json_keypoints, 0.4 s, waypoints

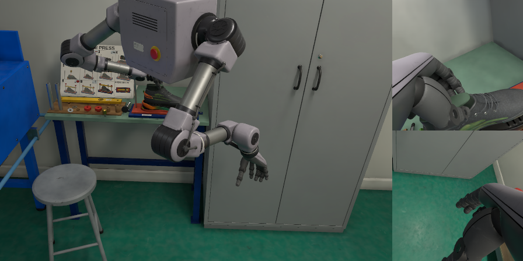R 142 -299 848, -28 -9 -96, 96 6 -29, 96, tips 15 -12 123, 26 105 124, 5 106 125, -16 106 122, -40 102 103. L 328 433 936, 25 -18 -95, -73 -68 -7, 20, tips 17 -30 124, 22 -63 125, 5 -65 124, -12 -43 56, -28 -40 51. Base. Camera -769 -889 1691, 62 59 -51, 71 -71 4
{"right": {"points": [176.3, -288.3, 962.1, 86.9, -302.3, 864.2, 197.8, -295.4, 830.8], "thumb": [15.0, -12.1, 123.1], "index": [25.9, 105.4, 124.4], "middle": [5.0, 106.3, 125.3], "ring": [-16.1, 106.2, 121.7], "little": [-39.7, 102.0, 103.2]}, "left": {"points": [297.9, 453.8, 1050.6, 313.7, 418.9, 935.1, 342.8, 446.1, 937.7], "thumb": [16.6, -29.5, 123.8], "index": [21.9, -63.4, 125.1], "middle": [5.0, -65.4, 124.4], "ring": [-11.8, -42.7, 55.7], "little": [-27.8, -40.4, 50.9]}, "base": [0.0, 0.0, 0.000]}

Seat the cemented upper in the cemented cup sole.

{"right": {"points": [176.4, -288.5, 962.2, 87.1, -302.4, 864.3, 197.9, -295.6, 830.9], "thumb": [15.0, -12.0, 123.1]}, "left": {"points": [298.6, 453.1, 1035.4, 320.0, 423.2, 920.5, 338.3, 440.3, 922.2], "thumb": [19.6, -64.5, 107.8], "index": [20.1, -44.5, 117.7], "middle": [5.0, -48.8, 116.9], "ring": [-11.7, -42.8, 55.6], "little": [-27.4, -39.7, 51.4]}, "base": [0.1, -0.2, 0.000]}
